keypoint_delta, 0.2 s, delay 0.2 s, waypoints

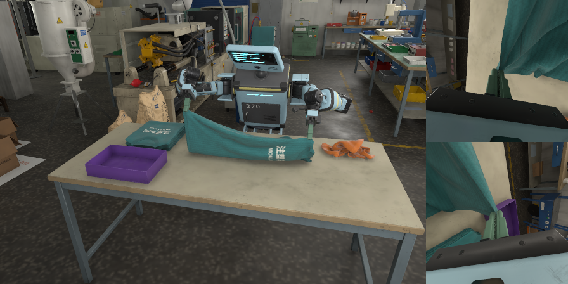R -157 516 1500, -17 76 -63, -20 -65 -73, 2. L 449 619 1332, -18 79 -59, 21 62 76, 2. Base. Camera 788, -1 43 90, 100 3 0

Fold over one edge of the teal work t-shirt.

R490532465502504507504512513 L492539474498492489500496497 B500500500
